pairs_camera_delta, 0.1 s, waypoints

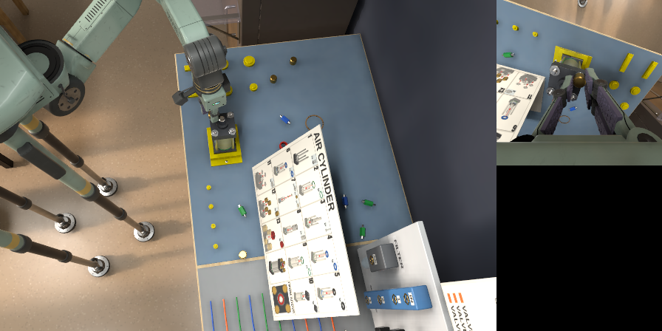R -93 -137 1036, -3 33 94, -41 -86 29, 20. Base. Camera 1938, 2 -33 -95

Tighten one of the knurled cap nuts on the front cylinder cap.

position x=+1 y=-1 z=-1 rotation rx=-0.7 ry=+9.9 rz=+28.8 grip=-7 | base forward=+0 left=+0 turn_left=+0.0
